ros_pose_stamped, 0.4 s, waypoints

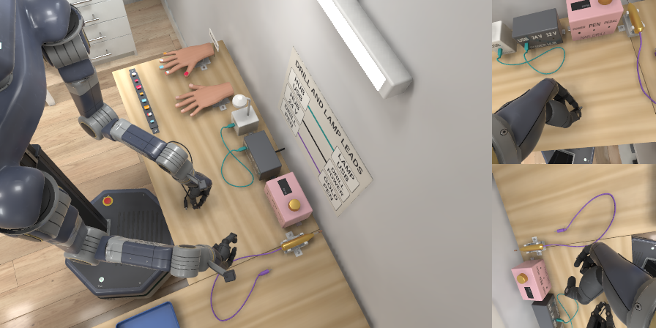R 487 -209 943, 58 70 -42, -2 -50 -87, 12, tips 18 28 107, 18 66 108, 6 43 74, -10 40 66, -21 39 60. L 377 -64 874, -17 -51 -84, -72 -52 46, 0, tips 15 -37 124, 16 -58 126, 7 -44 66, -10 -41 59, -21 -41 54. Base. Camera 426 -469 2069, 9 41 -91, 100 -7 6
right_pose: {position: {x: 0.4869, y: -0.2089, z: 0.9428}, orientation: {x: -0.826, y: 0.161, z: -0.261, w: 0.473}}
right_gripper: {position: 0.0117}
right_thumb: {thumb_x: 0.0178, thumb_y: 0.0279, thumb_z: 0.1067}
right_index: {index_x: 0.0177, index_y: 0.0658, index_z: 0.1080}
right_middle: {middle_x: 0.0064, middle_y: 0.0434, middle_z: 0.0743}
right_ring: {ring_x: -0.0098, ring_y: 0.0402, ring_z: 0.0663}
right_little: {little_x: -0.0212, little_y: 0.0390, little_z: 0.0597}
left_pose: {position: {x: 0.3765, y: -0.0640, z: 0.8742}, orientation: {x: 0.871, y: -0.405, z: 0.032, w: 0.277}}
left_gripper: {position: 0.0000}
left_thumb: {thumb_x: 0.0151, thumb_y: -0.0371, thumb_z: 0.1244}
left_index: {index_x: 0.0157, index_y: -0.0584, index_z: 0.1257}
left_middle: {middle_x: 0.0066, middle_y: -0.0441, middle_z: 0.0662}
left_ring: {ring_x: -0.0096, ring_y: -0.0410, ring_z: 0.0593}
left_little: {little_x: -0.0213, little_y: -0.0410, little_z: 0.0536}
base: {forward: 0.0000, left: 0.0000, turn_left: 0.000}

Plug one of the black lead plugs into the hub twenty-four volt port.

right_pose: {position: {x: 0.4857, y: -0.1994, z: 0.9391}, orientation: {x: -0.826, y: 0.161, z: -0.262, w: 0.473}}
right_gripper: {position: 0.0116}
right_thumb: {thumb_x: 0.0179, thumb_y: 0.0278, thumb_z: 0.1067}
right_index: {index_x: 0.0177, index_y: 0.0659, index_z: 0.1080}
right_middle: {middle_x: 0.0063, middle_y: 0.0434, middle_z: 0.0745}
right_ring: {ring_x: -0.0098, ring_y: 0.0402, ring_z: 0.0664}
right_little: {little_x: -0.0212, little_y: 0.0391, little_z: 0.0596}
left_pose: {position: {x: 0.4285, y: -0.0738, z: 0.8817}, orientation: {x: 0.894, y: -0.246, z: 0.040, w: 0.373}}
left_gripper: {position: 0.0001}
left_thumb: {thumb_x: 0.0153, thumb_y: -0.0442, thumb_z: 0.1225}
left_index: {index_x: 0.0165, index_y: -0.0507, index_z: 0.1233}
left_middle: {middle_x: 0.0065, middle_y: -0.0441, middle_z: 0.0659}
left_ring: {ring_x: -0.0098, ring_y: -0.0407, ring_z: 0.0598}
left_little: {little_x: -0.0207, little_y: -0.0407, little_z: 0.0541}
